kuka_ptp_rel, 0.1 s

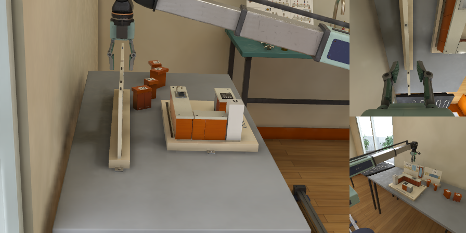R joints 6 102 221 220 0 -102 83, 926 -95 227, 0 0 -100, -100 -1 0, 44. Torso joints 662. Camera 896 1551 717, -8 -93 -37, -100 6 5

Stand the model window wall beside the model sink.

PTP_REL {A1 0.01, A2 -0.61, A3 -1.0, A4 -1.0, A5 0.00, A6 0.60, A7 -0.01}
